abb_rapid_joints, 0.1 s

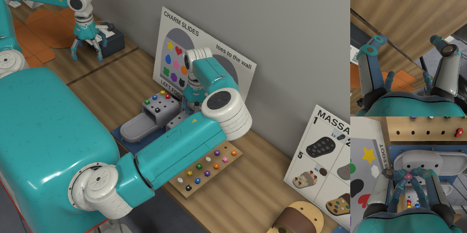R joints 112 40 -97 91 -66 75 109, 472 -87 112, -1 -1 -100, -74 67 0, 14, tips 0 -14 123, 14 0 123, 0 14 123, -13 0 123. L joints 104 97 -87 128 -69 86 -36, 346 350 156, -1 0 -100, 6 -100 0, 109, tips 0 61 123, 61 0 123, 0 -61 123, -61 0 123. Torso joints 358. Base. Camera -151 -773 1075, 42 54 -73, 78 -62 -1
T_ROB_R: MoveAbsJ [111.7,40.3,-96.8,91.2,-66.4,74.8,109.3], vmax, fine, tool0;
T_ROB_R: g_MoveTo 14.1;
T_ROB_R: Set_thumb [0.0,-13.7,122.5];
T_ROB_R: Set_index [14.2,0.0,122.6];
T_ROB_R: Set_middle [0.0,13.7,122.7];
T_ROB_R: Set_ring [-13.2,0.0,123.0];
T_ROB_L: MoveAbsJ [103.5,96.6,-86.8,128.1,-69.4,86.1,-35.7], vmax, fine, tool0;
T_ROB_L: g_MoveTo 108.6;
T_ROB_L: Set_thumb [0.0,61.0,123.1];
T_ROB_L: Set_index [61.0,0.0,123.0];
T_ROB_L: Set_middle [0.0,-60.9,123.1];
T_ROB_L: Set_ring [-61.1,0.0,123.0];
Set_torso [357.5];
Set_base [0.0,0.0,0.0];

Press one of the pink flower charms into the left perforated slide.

T_ROB_R: MoveAbsJ [114.1,33.0,-96.7,88.2,-64.4,73.8,113.5], vmax, fine, tool0;
T_ROB_R: g_MoveTo 0.4;
T_ROB_R: Set_thumb [0.0,-7.7,119.6];
T_ROB_R: Set_index [4.9,0.0,117.9];
T_ROB_R: Set_middle [0.0,4.8,118.1];
T_ROB_R: Set_ring [-3.3,0.0,118.2];
T_ROB_L: g_MoveTo 108.2;
T_ROB_L: Set_thumb [0.0,60.8,123.1];
T_ROB_L: Set_index [61.1,0.0,122.9];
T_ROB_L: Set_middle [0.0,-60.8,123.1];
T_ROB_L: Set_ring [-61.1,0.0,122.9];
